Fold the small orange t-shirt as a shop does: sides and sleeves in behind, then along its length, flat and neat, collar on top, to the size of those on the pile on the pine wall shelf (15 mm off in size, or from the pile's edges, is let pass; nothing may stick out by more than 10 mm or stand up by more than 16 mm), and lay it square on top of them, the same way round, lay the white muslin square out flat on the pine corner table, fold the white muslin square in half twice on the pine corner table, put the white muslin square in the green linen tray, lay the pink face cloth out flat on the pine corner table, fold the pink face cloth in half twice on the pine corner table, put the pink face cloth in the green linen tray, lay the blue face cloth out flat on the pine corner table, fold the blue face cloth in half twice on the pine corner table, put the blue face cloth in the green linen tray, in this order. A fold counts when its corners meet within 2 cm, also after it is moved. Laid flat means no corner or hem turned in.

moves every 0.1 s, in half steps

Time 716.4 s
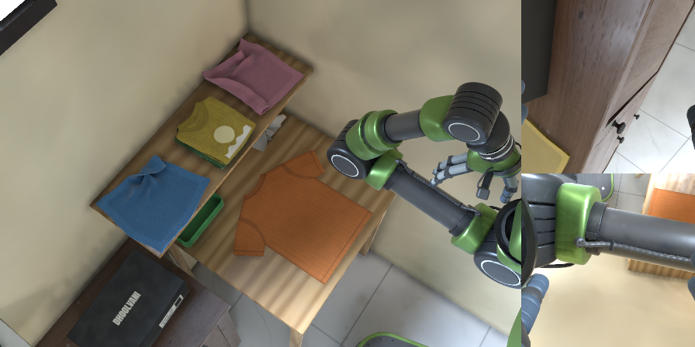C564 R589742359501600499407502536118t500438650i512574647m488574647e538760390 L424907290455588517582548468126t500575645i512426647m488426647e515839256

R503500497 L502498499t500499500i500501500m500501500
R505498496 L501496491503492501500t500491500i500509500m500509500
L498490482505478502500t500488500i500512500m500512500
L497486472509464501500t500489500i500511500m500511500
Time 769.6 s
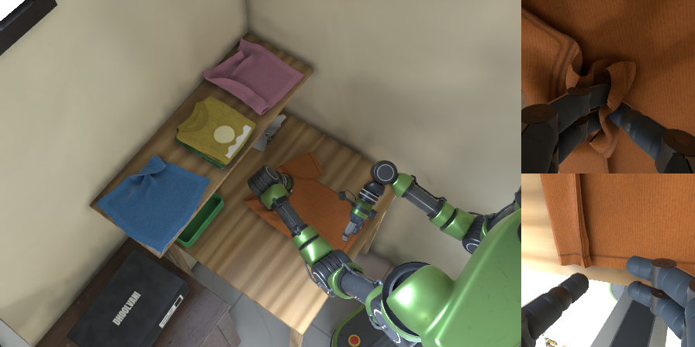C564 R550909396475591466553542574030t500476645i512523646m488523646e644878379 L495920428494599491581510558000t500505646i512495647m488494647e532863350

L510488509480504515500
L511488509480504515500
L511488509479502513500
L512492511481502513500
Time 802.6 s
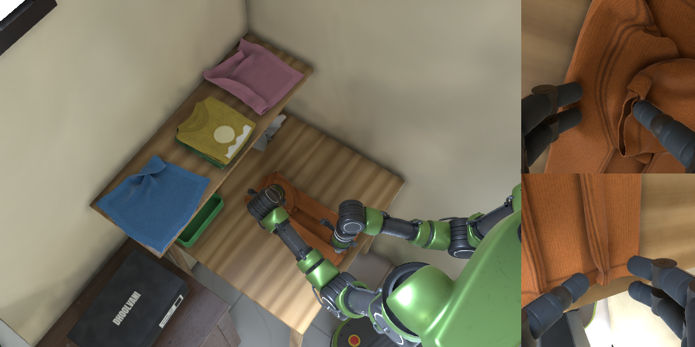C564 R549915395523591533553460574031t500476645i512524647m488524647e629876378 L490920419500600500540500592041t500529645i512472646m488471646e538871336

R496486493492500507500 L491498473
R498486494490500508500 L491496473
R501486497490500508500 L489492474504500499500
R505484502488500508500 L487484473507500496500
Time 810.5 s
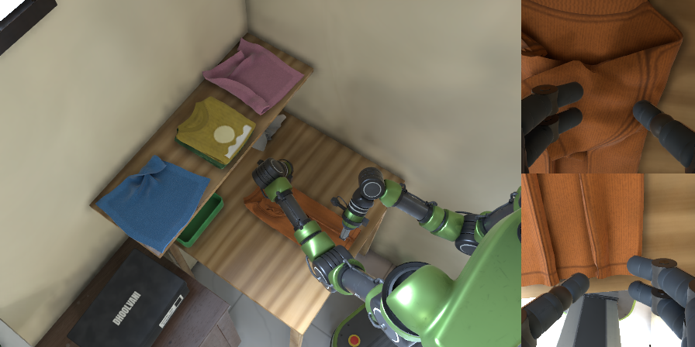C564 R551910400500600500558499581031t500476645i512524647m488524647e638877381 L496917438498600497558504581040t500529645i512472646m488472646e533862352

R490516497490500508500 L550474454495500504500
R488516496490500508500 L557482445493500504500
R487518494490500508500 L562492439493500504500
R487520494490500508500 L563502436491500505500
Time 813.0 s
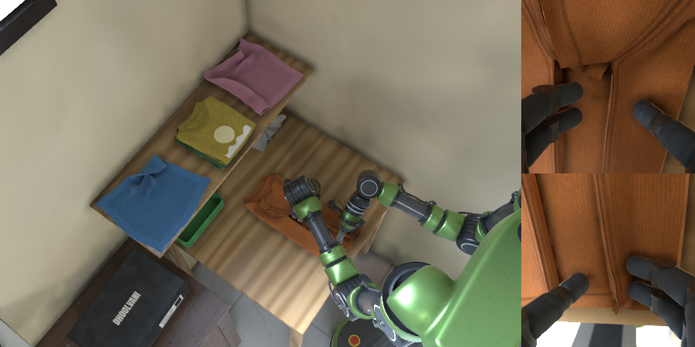C564 R548921399492599489558514581031t500476645i512523647m488523647e639877381 L516921421492599488557514581040t500529645i512472646m488472646e548873336

R510498511 L508498512
R510498511 L510496511
R507490508 L507488508
R506480504 L506478504
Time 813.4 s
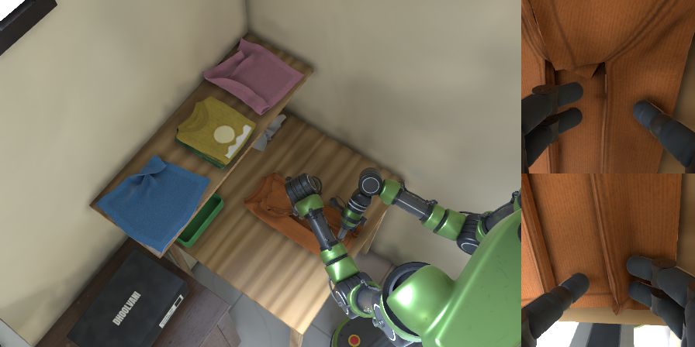C564 R549921401492599489557514581031t500476645i512523647m488523647e639877381 L517921423492599488557514581040t500529645i512472646m488472646e548872337

R503470501 L503470501
R499468498 L499468496502500499500
R488474483509500495500 L490474484509500495500
R477484463517500488500 L481482470518500490500
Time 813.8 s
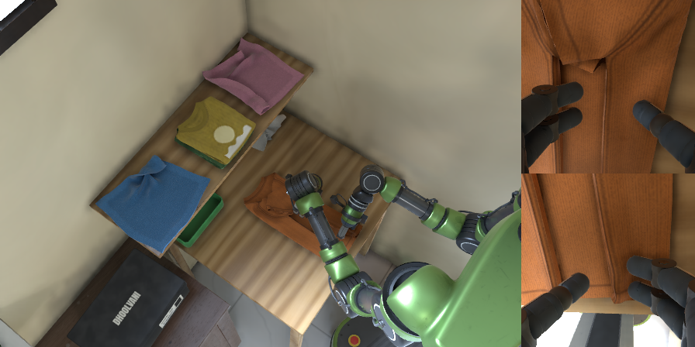C564 R549917401492599490558513581031t500476645i512523647m488523647e639877381 L517916423493599490557512581040t500529645i512472646m488472646e547872337

R466490448524500483500 L473490458522500484500
R461494441526500483500 L469494451525500481500
R459494440528500482500 L466496450527500480500
R462498443526500483500 L469500453528500482500
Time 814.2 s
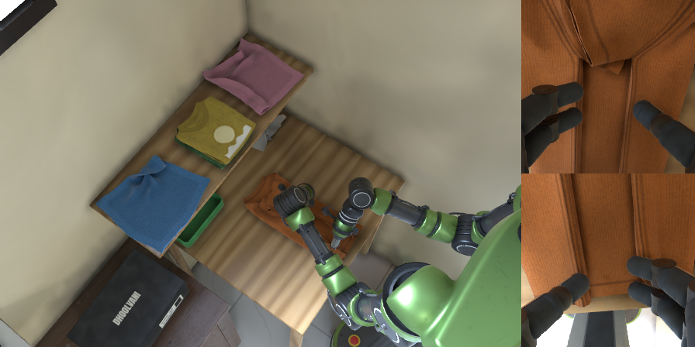C564 R543916394502600503558497581031t500476645i512523647m488523647e633876381 L512915416502600502558497581040t500529645i512472646m488472646e548874329

R473506458519500487500 L478506467521500487500
R485514475 L487514479
R494520489505500496500 L495518491
R499522496 L501522496
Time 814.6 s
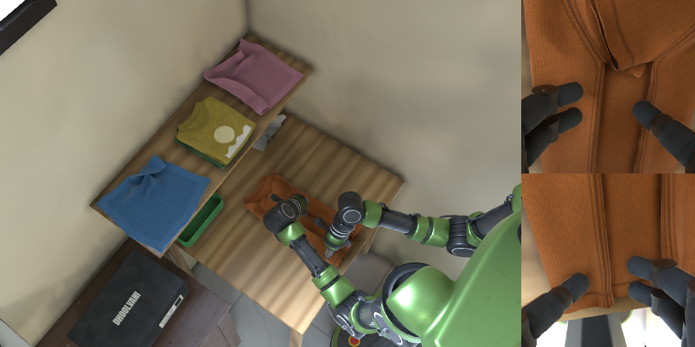C564 R540917389508599511558486581031t500476645i512523647m488523647e629876380 L509917413508599512557486581040t500529645i512472646m488472646e548875325

R501524497 L501522497
R501522496 L501522496
R500516494 L498516494
R497508491 L495508491
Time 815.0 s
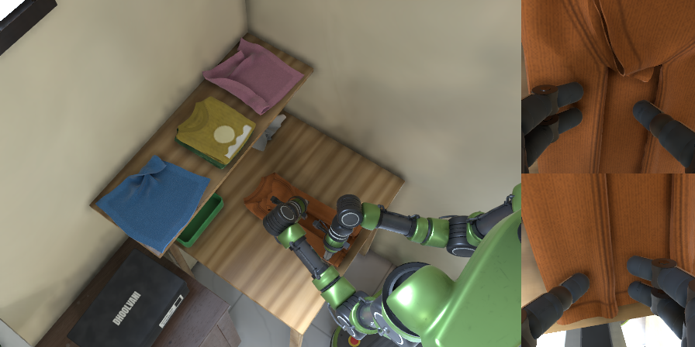C564 R539921388508599512557486581031t500476645i512523647m488523647e629876380 L509920412508599511557486581040t500529645i512472646m488472646e548876324

R495504491 L494502489
R494500489 L494500489
R494500489 L494500489
R494496489 L494496489
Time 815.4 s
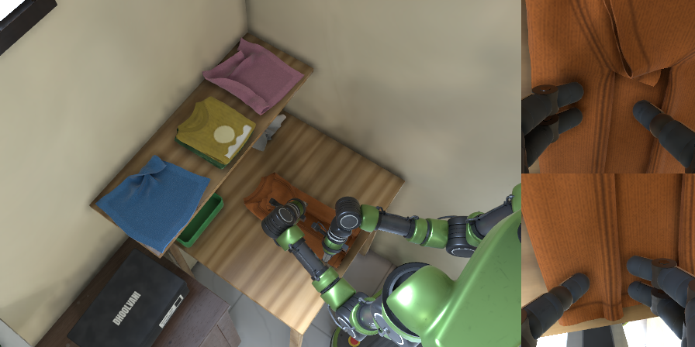C564 R538921387508599512557486581030t500476645i512523647m488523647e628875379 L508921411508599512557486581040t500529645i512472646m488472646e548876324

R497486492 L497486491
R499474496 L498474494
R502464499 L501466497
R505460502498500501500 L503460503498500501500
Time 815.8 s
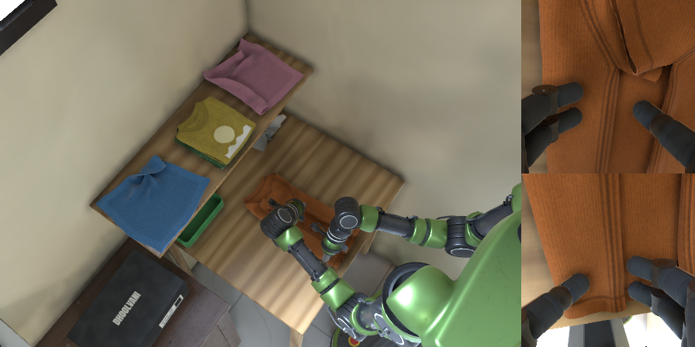C564 R538918386508599512557486581030t500476645i512523647m488523647e627875379 L507918410508599512557486581040t500529645i512472646m488472646e548876324

R513456513493500504500 L510456509493500504500
R518452523486500509500 L515452520488500508500
R526452533483500512500 L522452526483500512500
R529454535482500515500 L522452528482500515500
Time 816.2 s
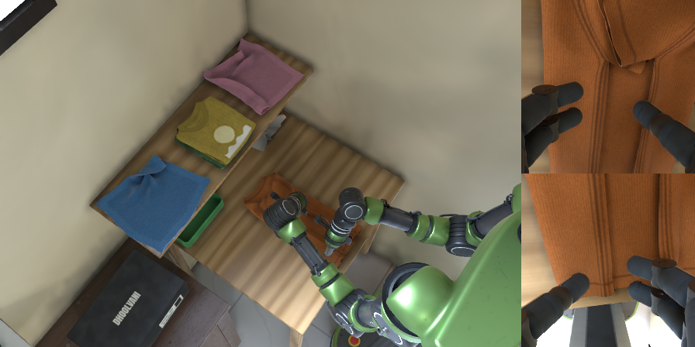C564 R539912388505600507558491581030t500476645i512523647m488523647e629876380 L508912411506600508558490581040t500529645i512472646m488472646e547875327

R524466526487500511500 L518464521485500511500
R513480514 L512478511
hold
hold
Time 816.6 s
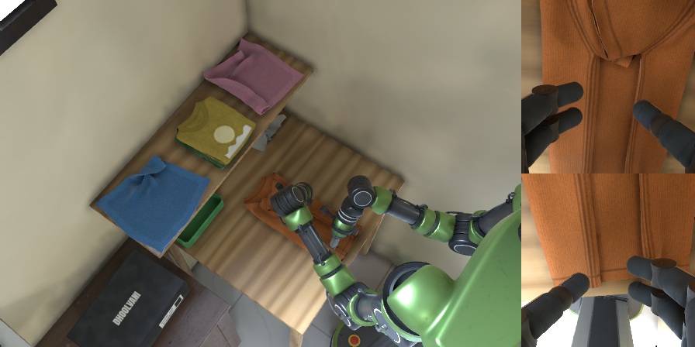C564 R542907392500600500558500581030t500476645i512523647m488523647e632876381 L511907414500600500558500581040t500529645i512472646m488472646e547874330

R502498499
hold
Rt500495500i500504500m500504500 L500500500t500505500i500495500m500495500
R499502504t500487500i500512500m500512500 L498502505t500514500i500487500m500487500
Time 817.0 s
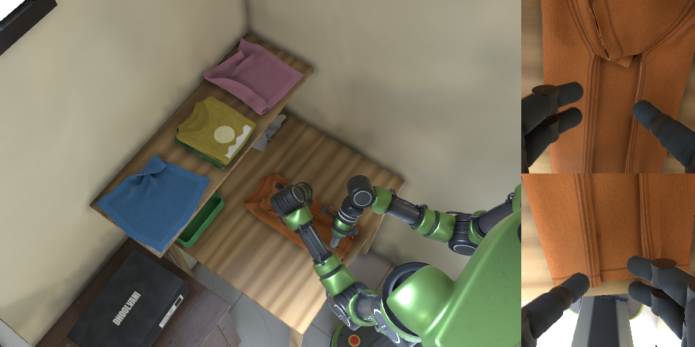C564 R542907392500600500558500582031t500475645i512524647m488524647e632876381 L511907414500600500558500581041t500530645i512471646m488471646e547874331

R495506510t500479500i500520500m500520500 L494506508t500521500i500479500m500479500
R492510513t500474500i500526500m500526500 L491510511t500523500i500476500m500477500
R490512514t500478500i500523500m500523500 L490512514m500483500
R490512514 L490512514t500509500
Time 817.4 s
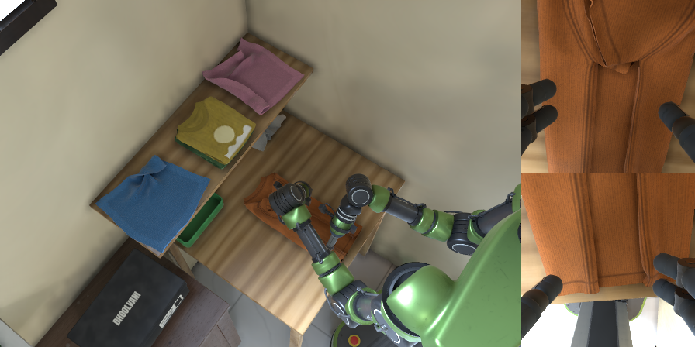C564 R541909394500600500558500581081t500450646i512548647m488548647e630876382 L509909416500600500558500581088t500553646i512448647m488448646e546874332

R491512516 L490510514
R493512515 L490510514i500499500
R493512515 L489510517
R493512515 L489512517
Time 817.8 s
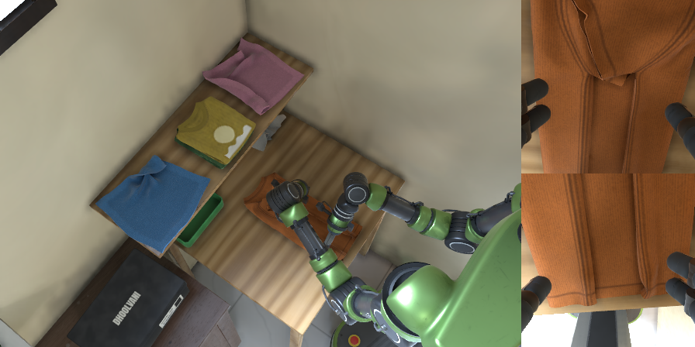C564 R539911396500600500558500582094t500444646i512555647m488555647e629875383 L507910418500600500558500581094t500556646i512445646m488445646e544873334

R492512513 L490512514
R493512511 L493512511
R494512506 L496512506
R497514503 L497514503
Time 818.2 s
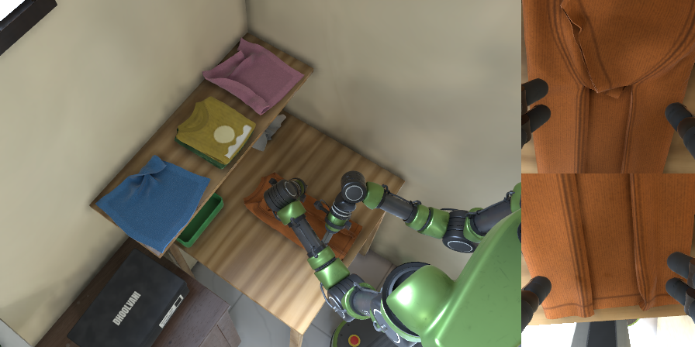C564 R538913398500600500558500581094t500444646i512555647m488555647e628875383 L506913421500600500558500581094t500556646i512444646m488445646e543872336

R499514503 L498514501
R499514503 L498514501
R499514503 L498516501
R498514501 L498516501
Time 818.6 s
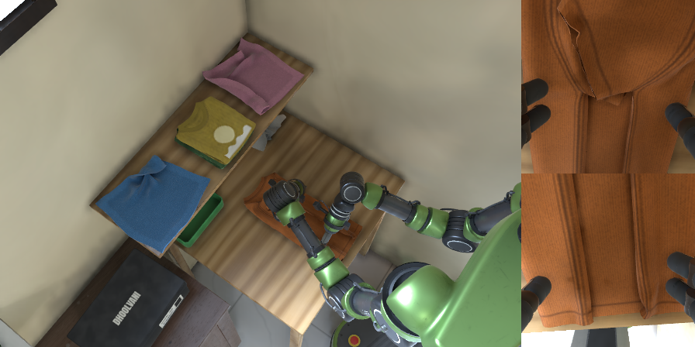C564 R538915399500600500558500581094t500444646i512555647m488555647e628875383 L505915421500600500558500581094t500556646i512444646m488445646e543872336

R498514501 L499514503
R500516500 L501514502
R500516500 L500514500
R500516500 L502516499
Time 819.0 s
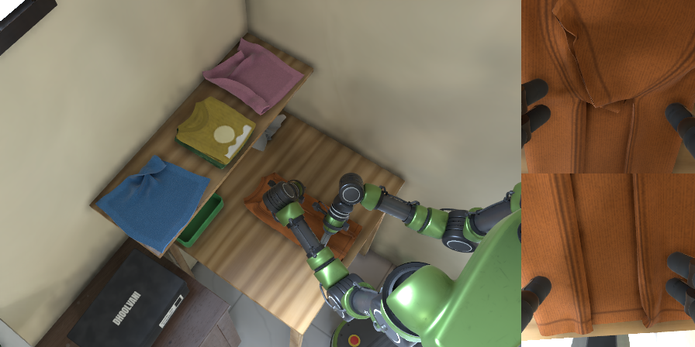C564 R537918399500600500558500582094t500444646i512555647m488555647e628875383 L505918421500600500558500581094t500556646i512444646m488445646e543872336

R502516499 L501516497
R502516499 L502516499
R502516499 L502514499
R502514499 L502514499
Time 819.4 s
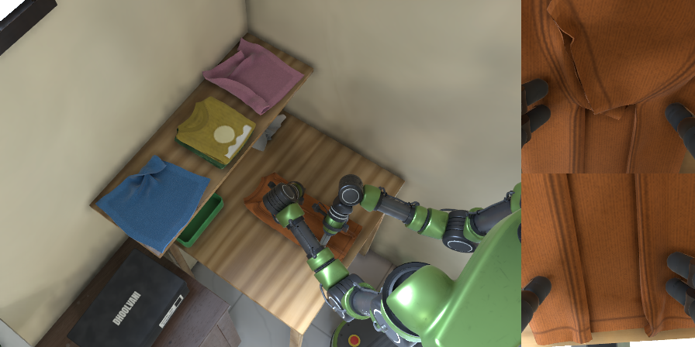C564 R537921399500600500558500581094t500444646i512555647m488555647e628875383 L505920421500600500558500581094t500556646i512444646m488445646e543872336

R502514499 L502514499
R501510497
hold
hold
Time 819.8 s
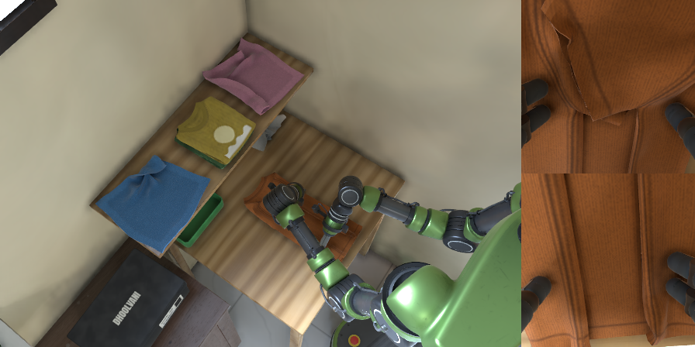C564 R537922399500600500558500581095t500444646i512555647m488555647e628875383 L505922421500600500558500581094t500556646i512444646m488445646e543872335

hold
R502500499
hold
R506500498 L505500496
R510500492 L510500492
R515500489t500499500i500500499 L515498489
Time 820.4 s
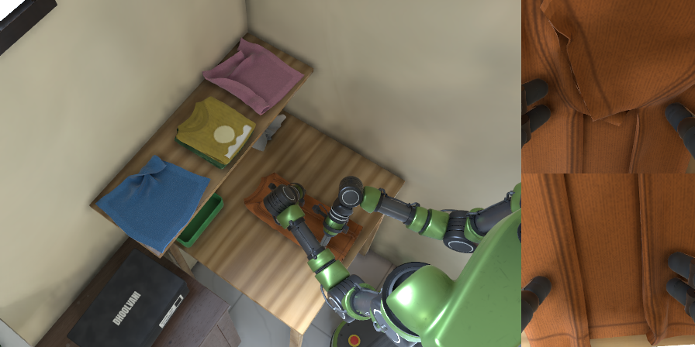C564 R537922399500600500558500581095t500444646i512556647m488556647e629875383 L505922421500600500558500581094t500556646i512444646m488445646e543872335

R519500487 L519498487t500501500
R521500487 L519498487
R521500487 L520500485
R518500485m500500499 L520500485
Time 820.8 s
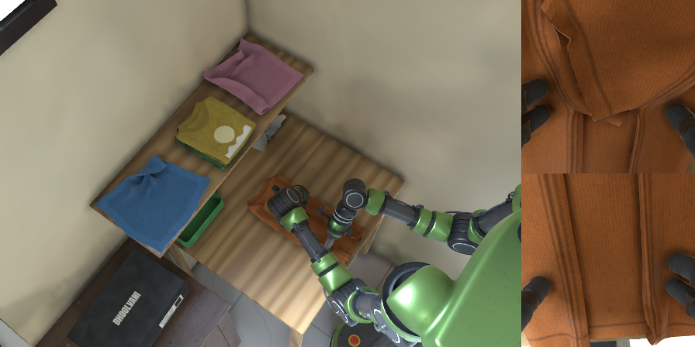C564 R541922397500600500558500581096t500443646i512556646m488556647e631876382 L508922419500600500558500581095t500557646i512444646m488445646e545873333

R518500485 L518498485
R518500485i500500501 L519498487
R521500487 L521498487t500499500
R517500488i500499501 L517500488
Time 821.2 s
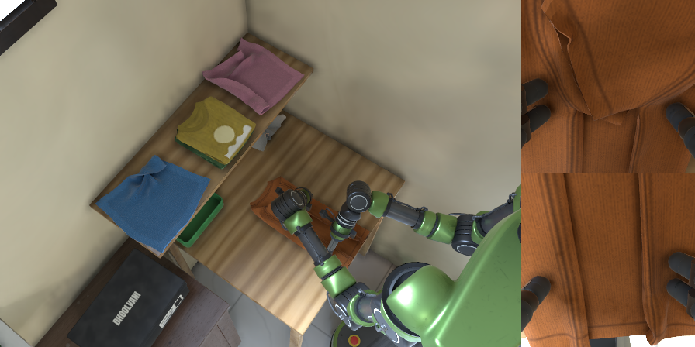C564 R543922395500600500558500581096t500443646i512556647m488556646e634877381 L511922417500600500558500581095t500557646i512444646m488445646e547874330

Rt500500499 L512500492
R507500496m500499501
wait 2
Rt500500501
Lt500501500
R505500496 L505498496
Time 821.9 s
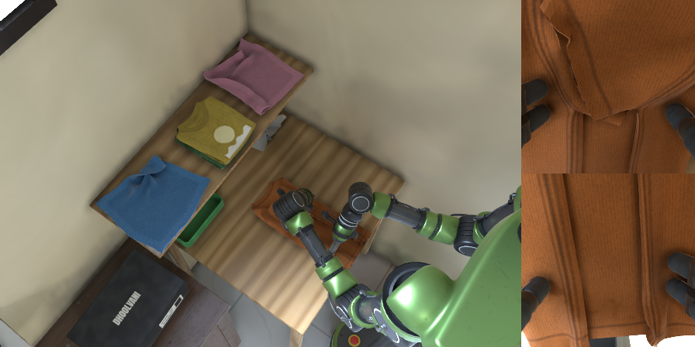C564 R544923394500600500558500582095t500443645i512555647m488555647e636877380 L512922416500600500558500581094t500556646i512444646m488445646e548875329

R510500492 L510498492
R515500489 L516498490
R519500487 L519500487
R520500485 L521500487
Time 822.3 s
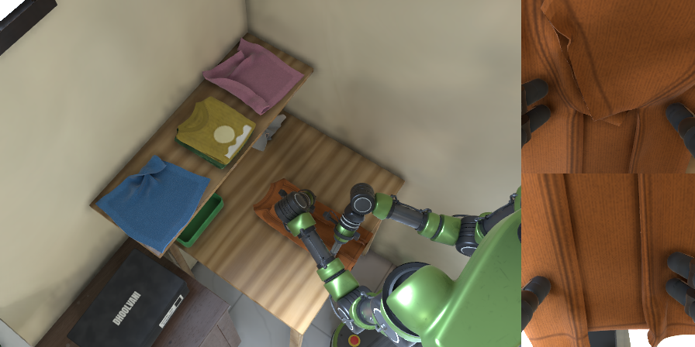C564 R546922393500600500558500582095t500443646i512555647m488555647e637877380 L514922415500600500558500581095t500557646i512444646m488445646e549875328

R520500485i500500499 L520498485
R520500485m500501500 L520500485
R521500487 L520500485
R521500487 L519498487
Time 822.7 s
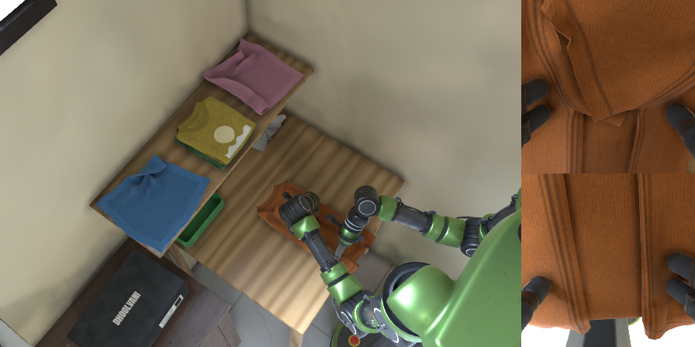C564 R548922391500600500558500581095t500443646i512555646m488555647e641877378 L516922413500600500558500581095t500557646i512444646m488445646e551876325

R521500487t500501499 L521498487t500499500
R517494488 L517494488
R512484492 L512484492
R507476496i500500501 L507476496
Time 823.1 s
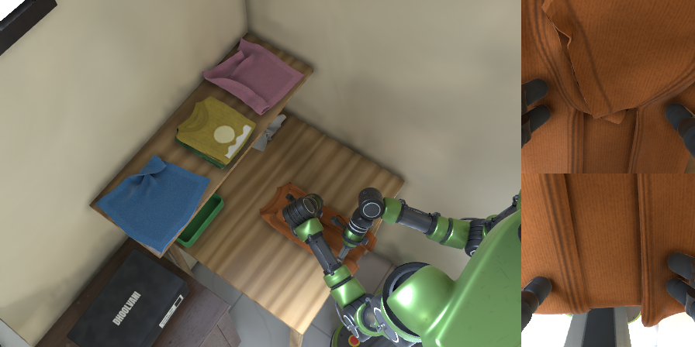C564 R551922389500600500558500582094t500444645i512555646m488556647e643878377 L519922411500600500558500581094t500556646i512444646m488445646e553876323

R503468497t500499501 L503470497
R502464499 L499464496
R500458500 L494456494
R503456501 L489450491
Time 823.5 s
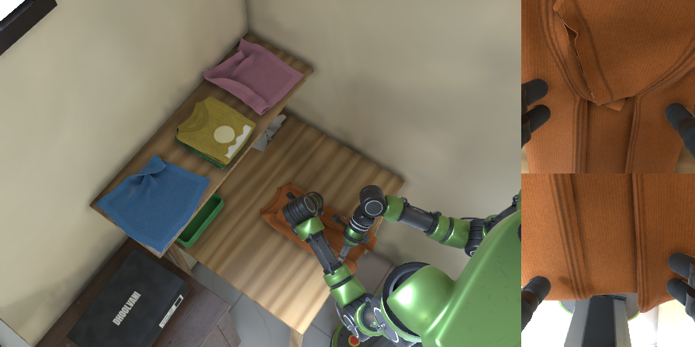C564 R552917389500600500558500582096t500443646i512556647m488556647e643878378 L519916411500600500558500581094t500556646i512444646m488445646e552876323

R503452503 L485448488
R505452502 L485446486
R503452503 L485446486
R504460501 L487454487
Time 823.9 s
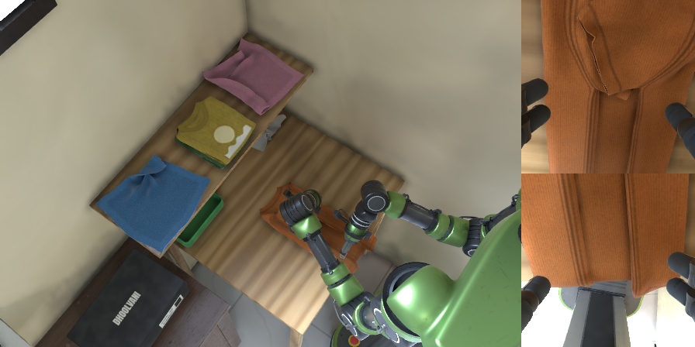C564 R552909389500600500558500581096t500443646i512556647m488556647e641877378 L516908409500600500558500581094t500556646i512444646m488445646e551876324

R503472501 L493470492
hold
hold
hold
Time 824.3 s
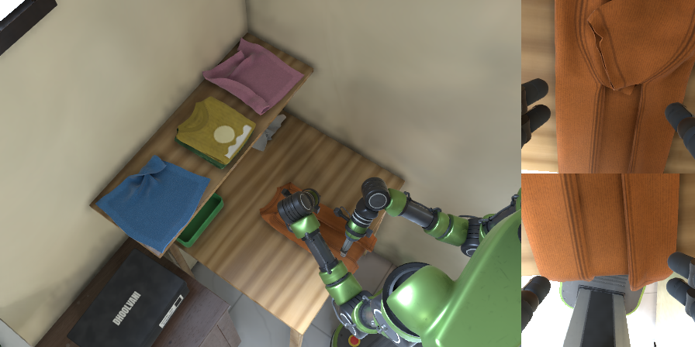C564 R552906390500600500558500581096t500443646i512556647m488556647e641877378 L515905408500600500558500581094t500556646i512444646m488445646e550876325

hold
B499500501
B493498507
B480494518
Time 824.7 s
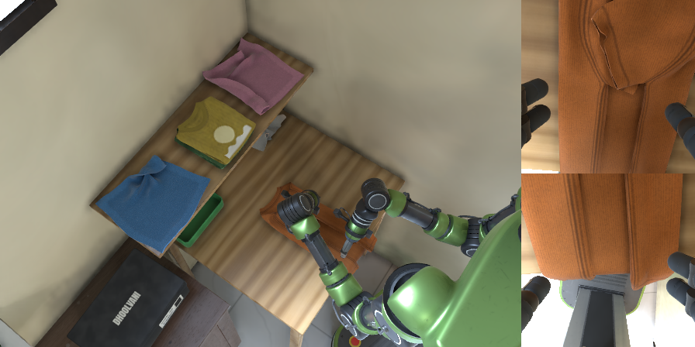C564 R552906388500600500557500582096t500443646i512556647m488556647e641877378 L515905406500600500557500582094t500556646i512444646m488445646e551876324

B466489530
B454485540
B447482548
B443480552
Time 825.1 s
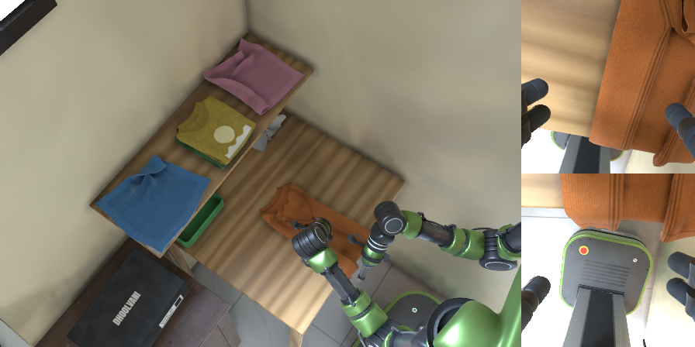C564 R562906370500600500548500588096t500443646i512556647m488556647e651877370 L523904384500600500548500588094t500556646i512444646m488445646e568876306

B444481551
B449482547
B457485540
B468489530
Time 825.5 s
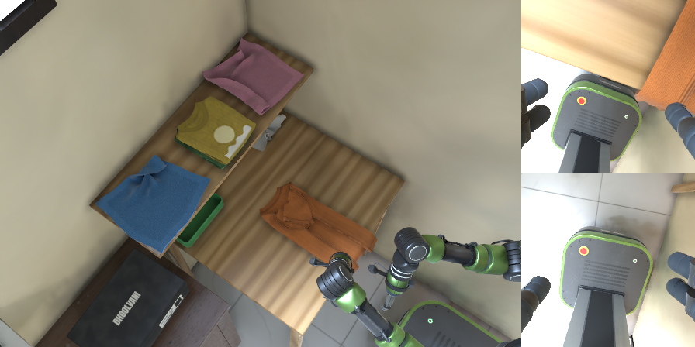C564 R578906348499600500534500594096t500443646i512556647m488556647e664877362 L538904356500600500534500594094t500556646i512444646m488445646e591876287

B481494518
hold
hold
hold
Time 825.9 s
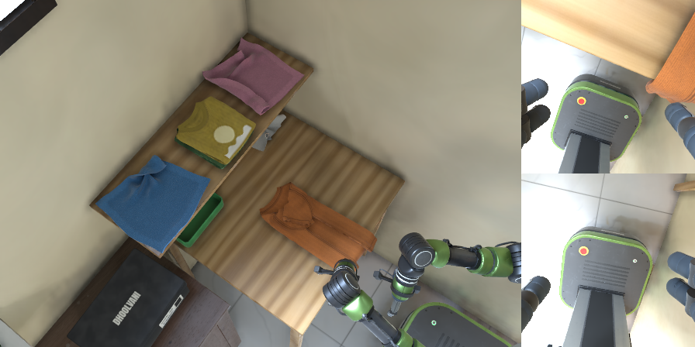C564 R579906346500600500532500595096t500443646i512556647m488556647e667877360 L539905353500600500532500595094t500556646i512444646m488445646e596876283

hold
hold
L507494496
hold
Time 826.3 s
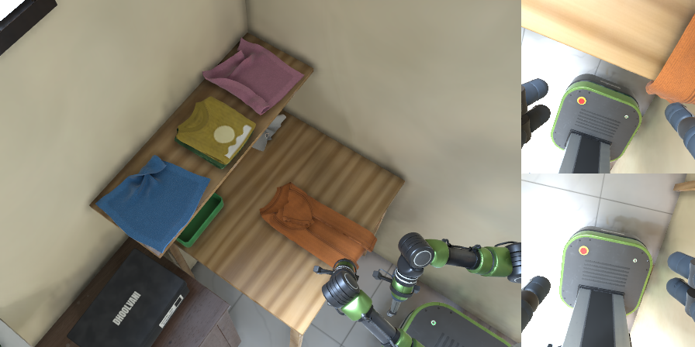C564 R580906345500600500532500595096t500443646i512556647m488556647e667877360 L539904352500600500532500595094t500556646i512444646m488445646e596876283

hold
hold
hold
hold
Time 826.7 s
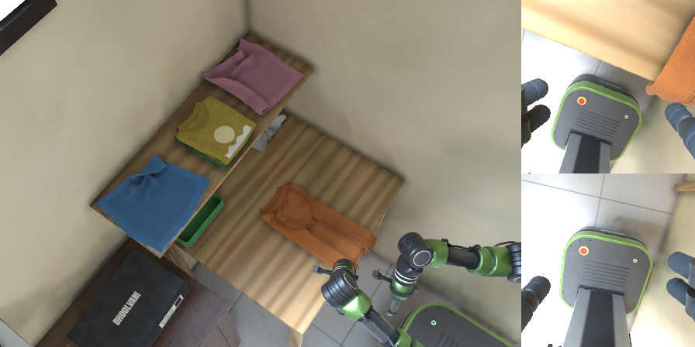C564 R579906346500600500532500595096t500443646i512556647m488556647e667877360 L539905352500600500532500595094t500556646i512444646m488445646e596876283

hold
hold
R500500500
R499502503501500504500
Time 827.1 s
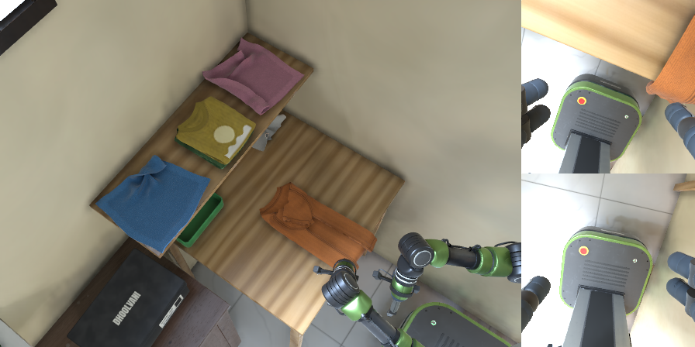C564 R580906345500600500532500595096t500443646i512556647m488556647e667877360 L539905352500600500532500595094t500556646i512444646m488445646e596876283

R496504506501498508500
R492508509501498515500
R487510513501496521500
R483514518503494527500
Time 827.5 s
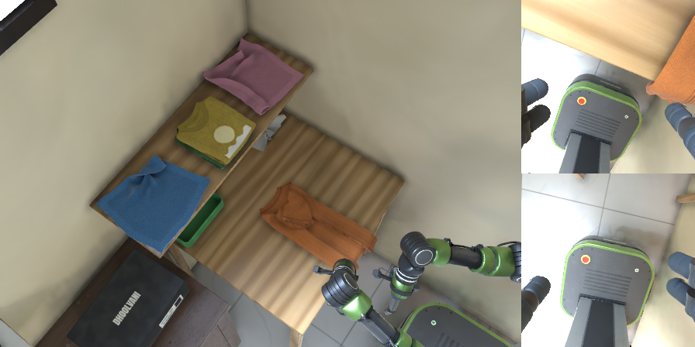C564 R578907347492600501530502595096t500443646i512556647m488556647e669878360 L539905352500600500532500595094t500556646i512444646m488445646e596876283

R479516526505494532500
R477516531508494537500
R476514540512494542500
R474512547516492547500
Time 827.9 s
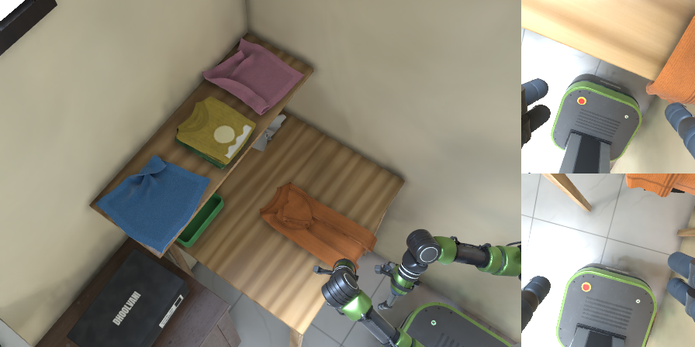C564 R573910352472596504526503596096t500443646i512556647m488556647e676878360 L539905352500600500532500595094t500556646i512444646m488445646e596876283

R474508555520492552500
R477500563526494557500
R482492572533494561500
R489484580540496562500
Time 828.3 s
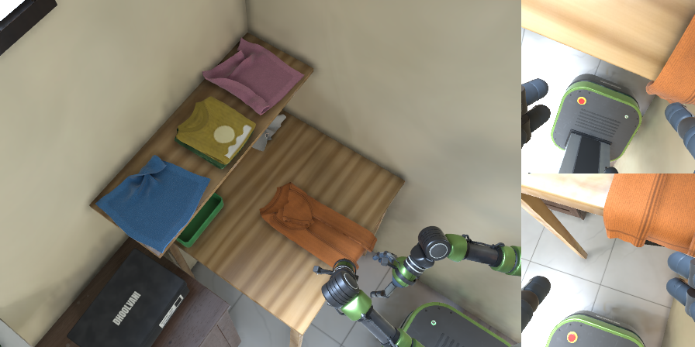C564 R569910363445582515522498597096t500443646i512556647m488556647e686877359 L539905352500600500532500595094t500556646i512444646m488445646e596876283

R498474587548498562500
R511462594557500561500
R525452597565502560500
R542442598574504557500
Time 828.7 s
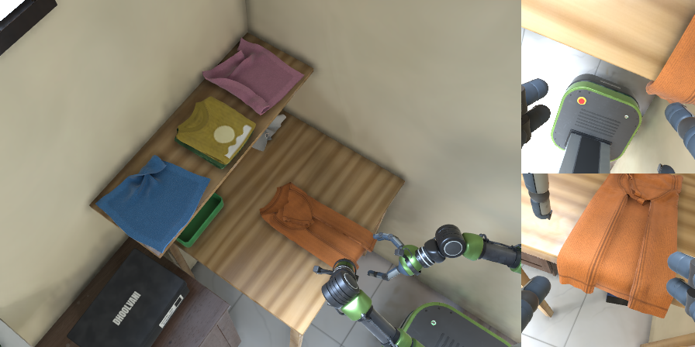C564 R569904378422552534526477594096t500443646i512556647m488556647e699875355 L539905352500600500532500595094t500556646i512444646m488445646e596876283

R558432596583508552500
R574422593590512548500
R588416586598514541500
R597414579608518531500
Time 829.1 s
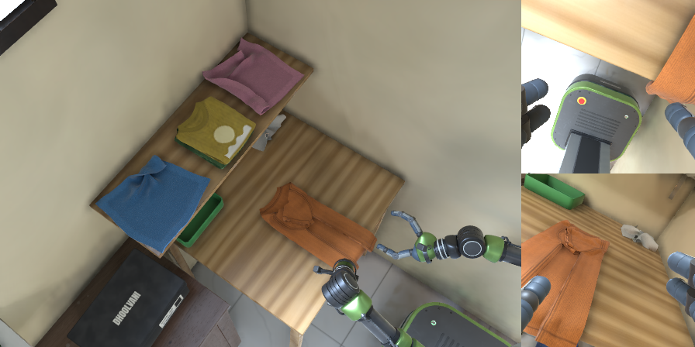C564 R580891393416509554541445573096t500443646i512556647m488556647e713869347 L539905352500600500532500595094t500556646i512444646m488445646e596876283

R598412572621520520500
R590416560635522507500
R575422546652524495500
R551434527667524481500
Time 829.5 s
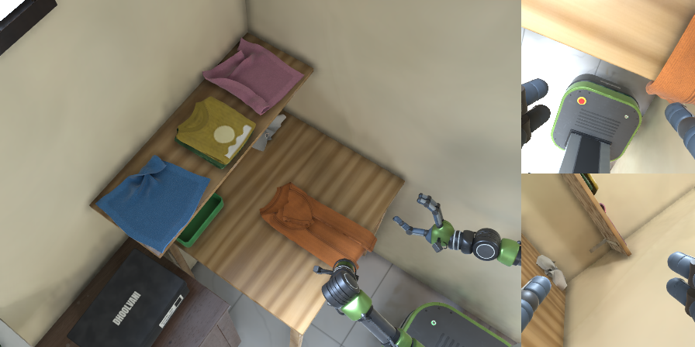C564 R594877403423465553549414513096t500443646i512556647m488556647e721864339 L539905352500600500532500595094t500556646i512444646m488445646e596876283

R527450506676520472500
R509472482679518462500
R495496466677516457500
R487520456674516453500
